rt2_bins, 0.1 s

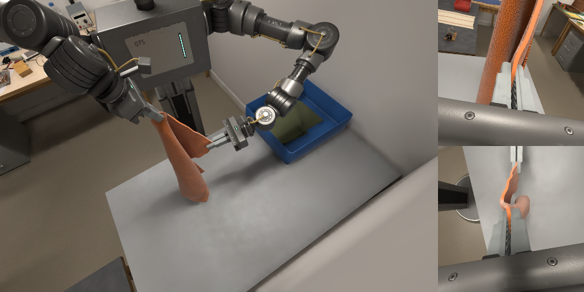R 490 -73 578, -8 39 -92, 98 20 0, 3. L 486 42 358, -3 -98 -21, -100 2 3, 3. Camera 897 -15 996, -52 11 -85, 35 93 -9

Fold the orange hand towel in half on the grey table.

0 128 124 128 129 128 129 255 125 130 131 135 129 130 255
